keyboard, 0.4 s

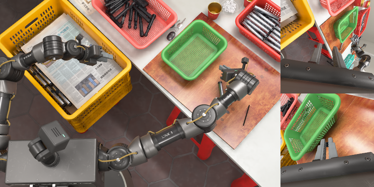R 325 1758 764, -37 65 67, 92 34 18, 8. L -213 1620 759, 68 72 15, 73 -69 2, 30. Camera 1867, -4 94 34, 100 4 0

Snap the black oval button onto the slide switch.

R> a60 r30 w11 k6 e3 j13 x3 L> d5 f9 w4 k13 q8 l4
